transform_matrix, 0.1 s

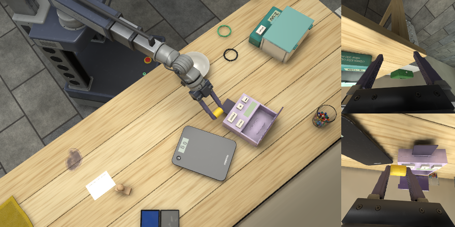R 710 -483 949, 61 -40 -69, 55 83 0, 39. L 803 170 917, 57 0 -82, 0 100 0, 80. Camera 746 -975 2255, -15 33 -93, 98 20 -9
right matrix: -0.573 0.552 0.607 0.710 0.376 0.834 -0.403 -0.483 -0.728 -0.003 -0.685 0.949; gripper: 0.039
left matrix: -0.820 0.000 0.572 0.803 -0.001 1.000 -0.001 0.170 -0.572 -0.001 -0.820 0.917; gripper: 0.080

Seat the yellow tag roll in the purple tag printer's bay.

right matrix: -0.589 0.509 0.628 0.768 0.348 0.861 -0.370 -0.483 -0.729 0.001 -0.684 0.949; gripper: 0.036
left matrix: -0.821 0.000 0.571 0.803 -0.001 1.000 -0.001 0.170 -0.571 -0.001 -0.821 0.917
